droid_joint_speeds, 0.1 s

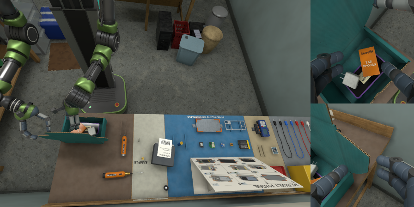R joints 15 -1 89 65 -86 17, 581 -174 163, 78 38 -50, 47 -88 7, 45, tips 0 -32 146, 12 30 146, -12 30 146. L joints -22 12 87 35 -97 42, 542 -47 149, 42 -30 -86, -85 -46 -26, 60, tips 0 39 145, 12 -38 147, -12 -38 147. Torso joints 785. Base. Camera 819 251 958, -38 17 -91, 15 98 12

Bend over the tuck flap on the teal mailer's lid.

[0.00, 0.01, -0.01, 0.00, 0.00, 0.00, 0.64, 0.000, 0.000, 0.000, 0.000, 0.000, 0.000, 0.000, 0.000, 0.000, -0.01, -0.12, 0.31, -0.24, -0.05, -0.54, 0.52, 0.000, 0.000, 0.000, 0.000, 0.000, 0.000, 0.000, 0.000, 0.000, 0.000, 0.000, 0.000, 0.00]
